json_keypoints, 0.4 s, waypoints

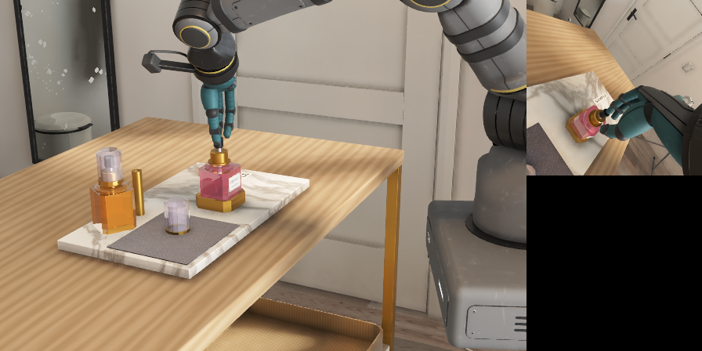R 483 -123 956, 1 -1 -100, -14 -99 1, 19, tips 13 23 105, 20 55 105, 6 55 105. Camera 304 1022 1298, 9 -94 -33, -100 -9 -2
{"arm": {"points": [482.1, -122.3, 1075.5, 485.6, -104.3, 955.3, 480.0, -142.7, 955.7], "thumb": [13.0, 23.4, 105.0], "index": [20.0, 54.8, 105.1], "middle": [5.9, 54.7, 105.0]}}

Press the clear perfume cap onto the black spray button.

{"arm": {"points": [483.6, -121.6, 1084.2, 486.3, -102.6, 964.1, 480.8, -141.5, 964.3], "thumb": [13.0, 23.5, 105.0], "index": [20.5, 55.5, 105.4], "middle": [5.9, 55.3, 105.4]}}
